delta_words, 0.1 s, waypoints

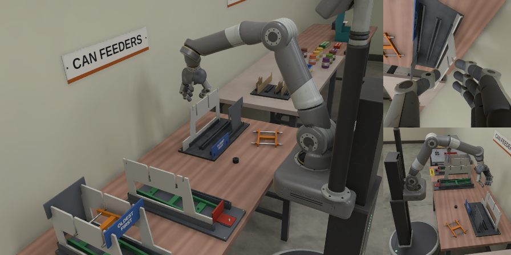R -25 652 1597, 0 89 45, -98 -10 20, 30, tips 0 -28 176, 30 26 178, 0 26 178, -30 26 178. Base. Camera 1748, -3 46 89, 100 7 0

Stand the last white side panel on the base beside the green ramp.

R right 20 down 8 away 74 cw 10 open 1t500499500i500500500m500500500r500500500 B500500500
